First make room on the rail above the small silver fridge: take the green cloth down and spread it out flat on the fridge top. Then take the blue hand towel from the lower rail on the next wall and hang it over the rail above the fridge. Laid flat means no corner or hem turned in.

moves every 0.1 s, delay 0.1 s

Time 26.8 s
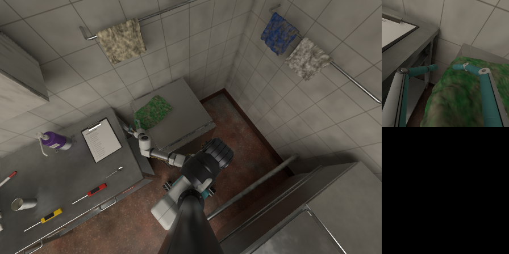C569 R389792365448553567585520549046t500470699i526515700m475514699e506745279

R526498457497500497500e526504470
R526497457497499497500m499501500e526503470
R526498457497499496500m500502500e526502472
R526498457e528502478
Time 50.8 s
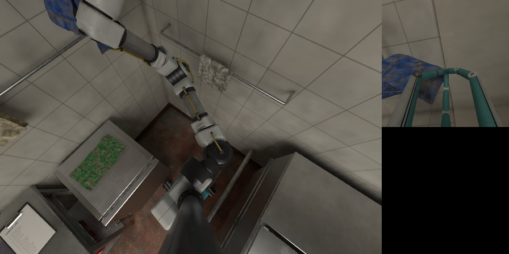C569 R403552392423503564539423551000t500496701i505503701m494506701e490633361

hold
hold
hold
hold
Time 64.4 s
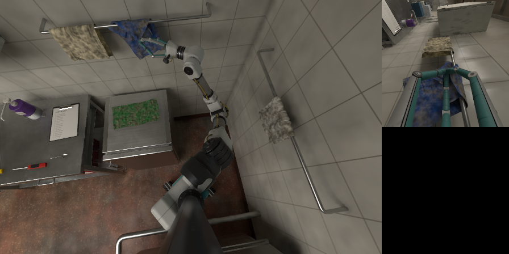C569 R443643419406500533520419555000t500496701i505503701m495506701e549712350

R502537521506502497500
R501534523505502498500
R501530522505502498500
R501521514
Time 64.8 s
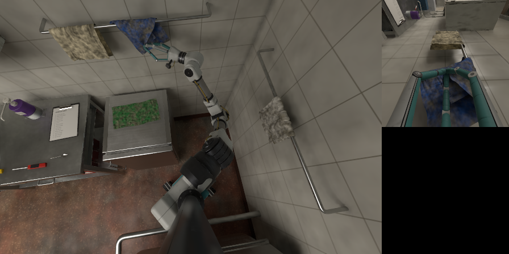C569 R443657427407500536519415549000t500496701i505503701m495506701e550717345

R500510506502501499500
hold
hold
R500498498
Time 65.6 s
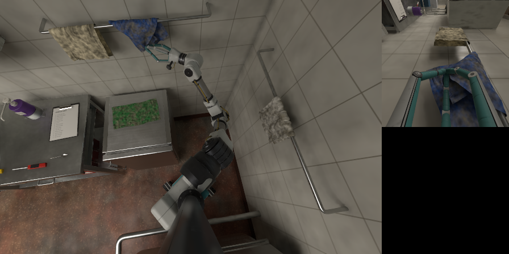C569 R444661430407500537518414547000t500496701i505503701m495506701e551718344

hold
R499498499
hold
hold
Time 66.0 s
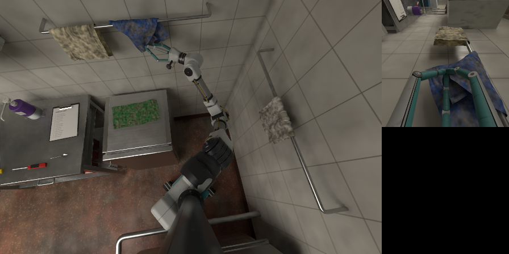C569 R443661431407500537518414547000t500496701i505503701m495506701e551718344

hold
hold
hold
hold
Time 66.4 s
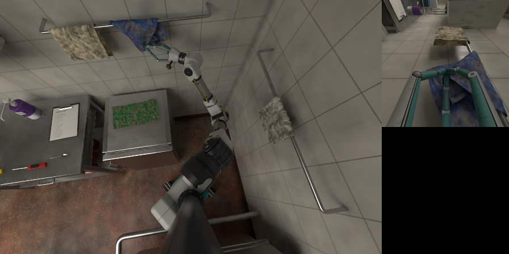C569 R443661431407500537518414547000t500496701i505503701m495506701e551718344

R507503497
R514508496
R520512495
R521513495
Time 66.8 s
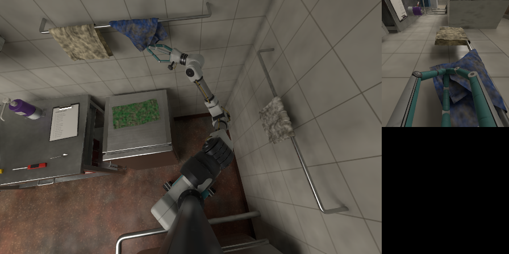C569 R446663431407500537518414547000t500496701i505503701m495506701e552718343

R520514496
R519514498501501500500
R519514500
R519514501
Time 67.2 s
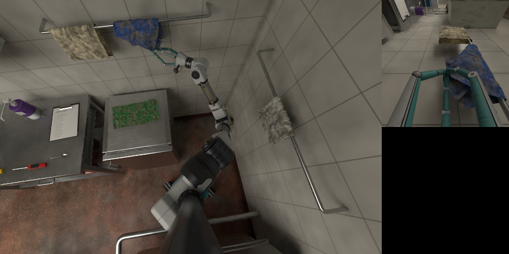C569 R453668430407500537519413546000t500496701i505503701m495506701e558721338

R519515503
R518514504
R513510503
hold
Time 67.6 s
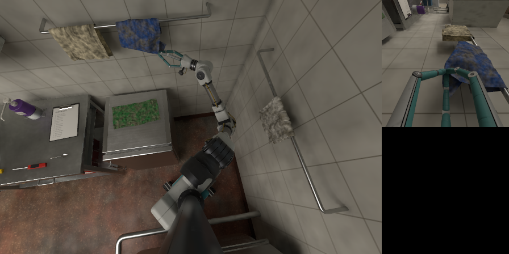C569 R460674432407500538519413546000t500496701i505503701m495506701e561723335

hold
hold
hold
hold
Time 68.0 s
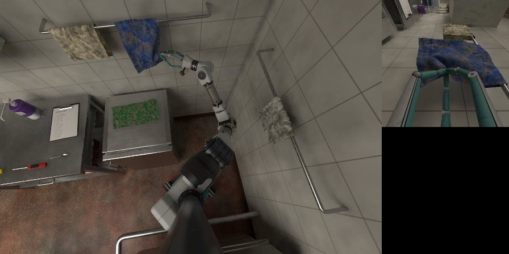C569 R461674432407500538519413546000t500496701i505503701m495506701e562723334

hold
hold
hold
hold
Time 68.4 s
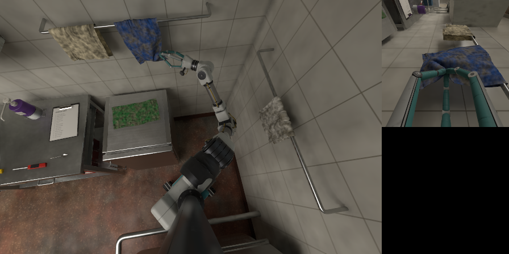C569 R461674432407500538519413546000t500496701i505503701m495506701e562723334

hold
hold
hold
hold
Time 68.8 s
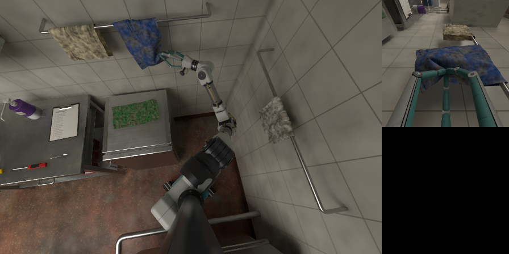C569 R461674432407500538519413546000t500496701i505503701m495506701e562723334

hold
hold
hold
hold
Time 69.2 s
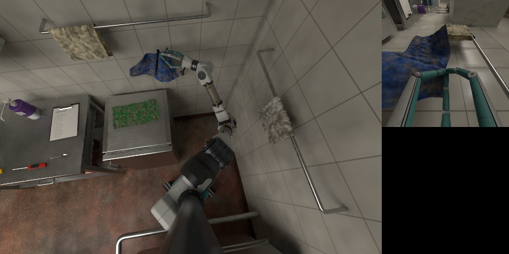C569 R461674432407500538519413546000t500496701i505503701m495506701e562723334

hold
hold
hold
hold
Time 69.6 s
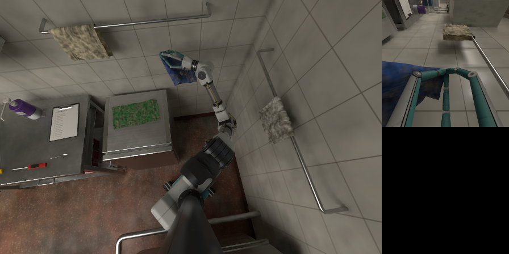C569 R461674432407500538519413546000t500497701i505503701m495506701e562723334

hold
hold
hold
hold
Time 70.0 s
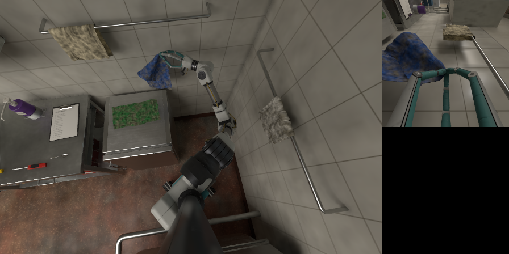C569 R461674432407500538519413546000t500497701i505503701m495506701e562723334

hold
hold
hold
hold
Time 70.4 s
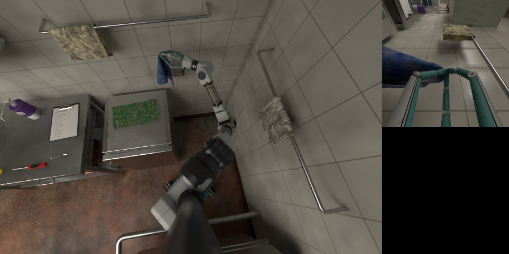C569 R461674432407500538519413546000t500497701i505503701m495506701e562723334

hold
hold
hold
hold
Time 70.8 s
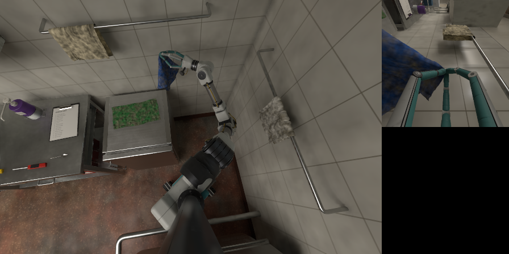C569 R461674432407500538519413546000t500497701i505503701m495506701e562723334

hold
hold
hold
hold
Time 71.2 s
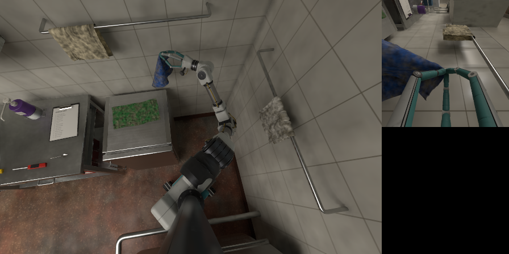C569 R461674432407500538519413546000t500497701i505503701m495506701e562723334

hold
hold
hold
hold
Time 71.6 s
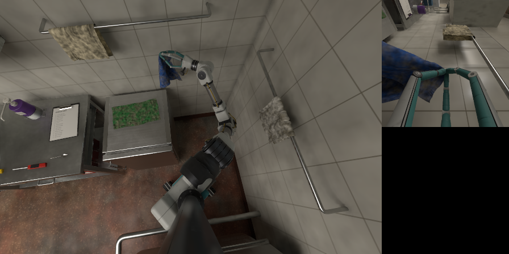C569 R461674432407500538519413546000t500497701i505503701m495506701e562723334

hold
hold
hold
hold
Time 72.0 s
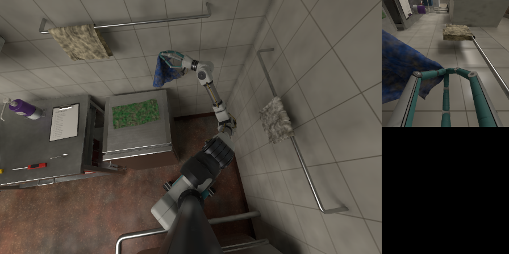C569 R461674432407500538519413546000t500497701i505503701m495506701e562723334

hold
hold
hold
hold
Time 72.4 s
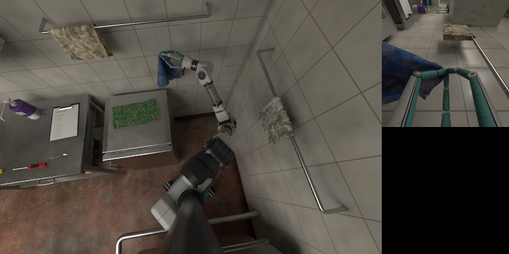C569 R461674432407500538519413546000t500497701i505503701m495506701e562723334

hold
hold
hold
hold
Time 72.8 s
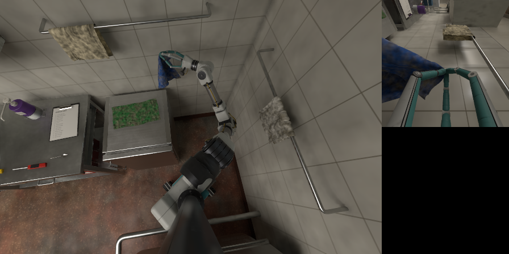C569 R461674432407500538519413546000t500497701i505503701m495506701e562723334

hold
hold
hold
hold
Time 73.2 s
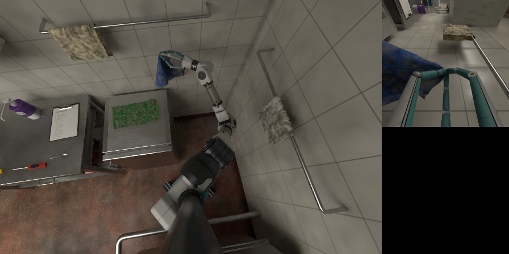C569 R461674432407500538519413546000t500497701i505503701m495506701e562723334

hold
hold
hold
hold
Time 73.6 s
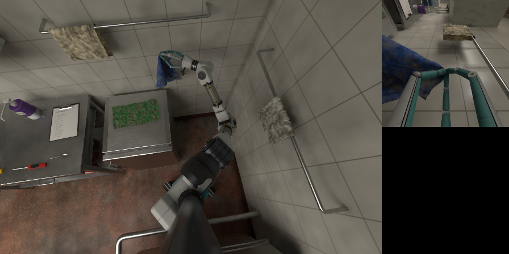C569 R461674432407500538519413546000t500497701i505503701m495506701e562723334

hold
hold
hold
hold
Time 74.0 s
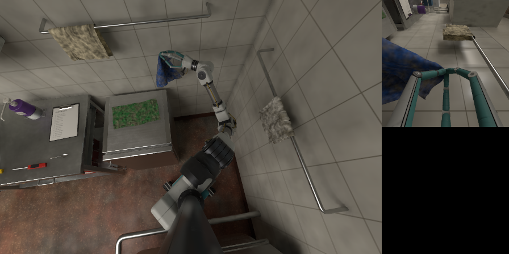C569 R461674432407500538519413546000t500497701i505503701m495506701e562723334

hold
hold
hold
hold
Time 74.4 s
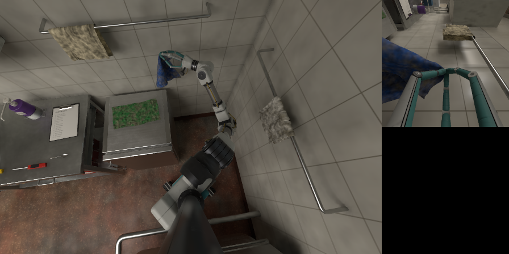C569 R461674432407500538519413546000t500497701i505503701m495506701e562723334

hold
hold
hold
hold
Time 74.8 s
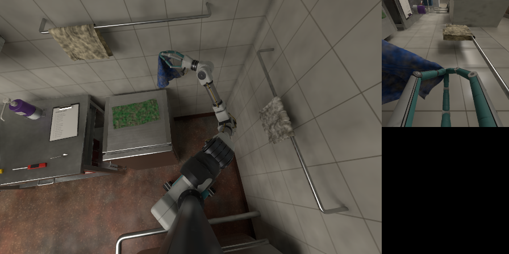C569 R461674432407500538519413546000t500497701i505503701m495506701e562723334

hold
hold
hold
hold
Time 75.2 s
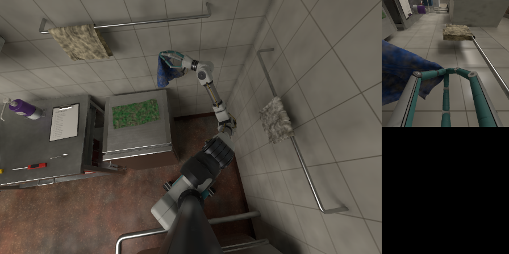C569 R461674432407500538519413546000t500497701i505503701m495506701e562723334

hold
hold
hold
hold
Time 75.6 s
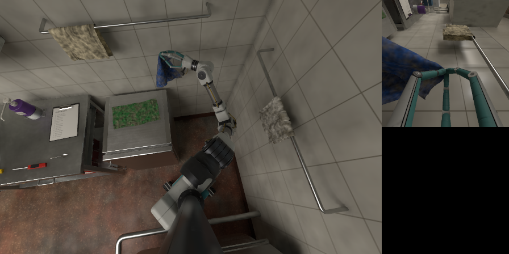C569 R461674432407500538519413546000t500497701i505503701m495506701e562723334

hold
hold
hold
hold
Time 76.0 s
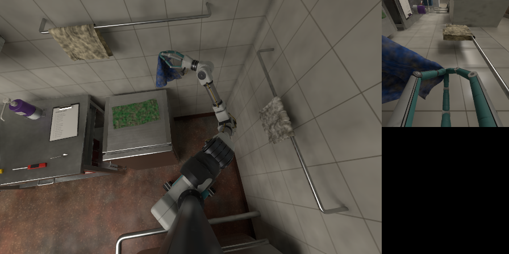C569 R461674432407500538519413546000t500497701i505503701m495506701e562723334

hold
hold
hold
hold
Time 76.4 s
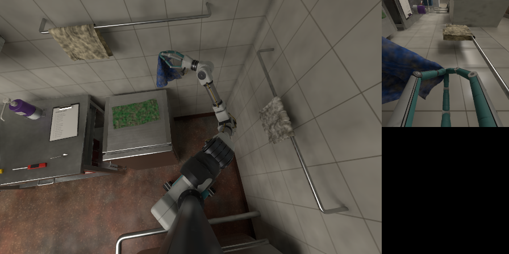C569 R461674432407500538519413546000t500497701i505503701m495506701e562723334

hold
hold
hold
hold
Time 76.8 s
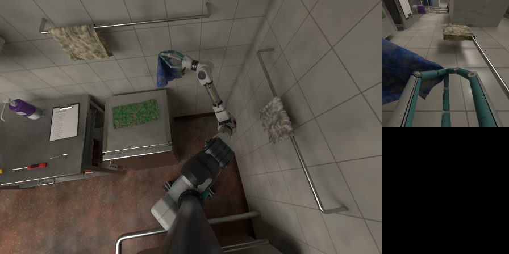C569 R461674432407500538519413546000t500497701i505503701m495506701e562723334

hold
hold
hold
hold
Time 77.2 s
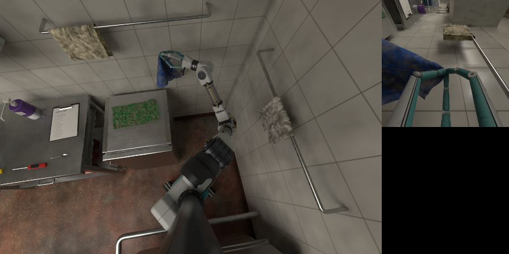C569 R461674432407500538519413546000t500497701i505503701m495506701e562723334

hold
hold
hold
hold
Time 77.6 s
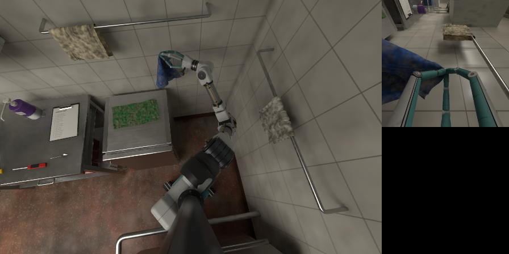C569 R461674432407500538519413546000t500497701i505503701m495506701e562723334

hold
hold
hold
hold
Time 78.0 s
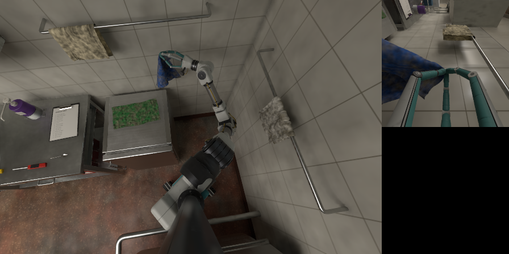C569 R461674432407500538519413546000t500497701i505503701m495506701e562723334

R497479487498500501500
R495460476497499502500
R493445467496499503500e499492510
R493443465496499504500
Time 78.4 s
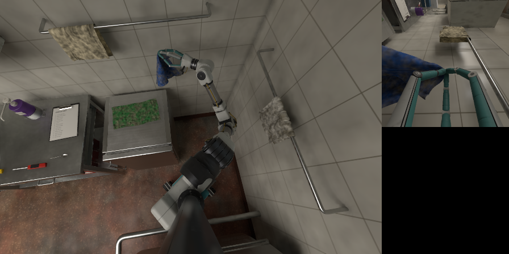C569 R460666428407499537520415548000t500497701i505503701m495506701e562722335

R493441468496500504500
R492441471496500504500
R491439476496499505500
R490438481497498506500
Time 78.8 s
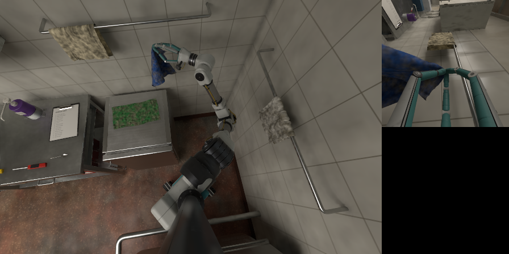C569 R457646417407497537524418553000t500497701i505503701m495506701e561718340

R490437487497498506500
R489436491498498506500e485469530
R489435493498498506500e483467529
R489434494498499506500e482465528
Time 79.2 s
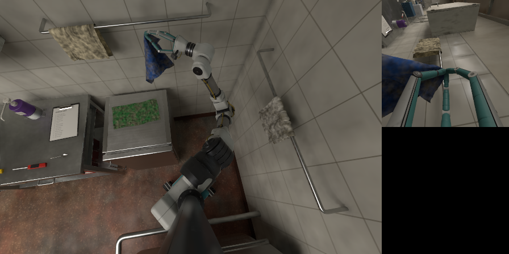C569 R453624414407492535528422556000t500497701i505503701m495506701e557708350

R489435494497499506500
R489435494497499507500
R489435493497498507500
R488435493498498507500
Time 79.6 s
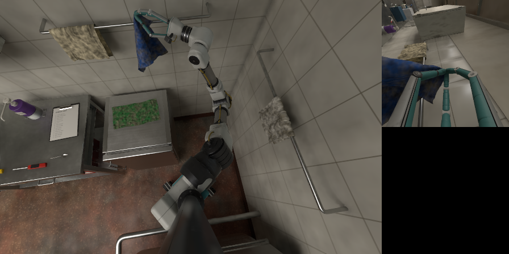C569 R450602412407486534533427560000t500497701i505503701m495506701e550695360

R489434494498499506500
R489435494498499506500
R488435495498499506500
R488436497498498507500e467460512
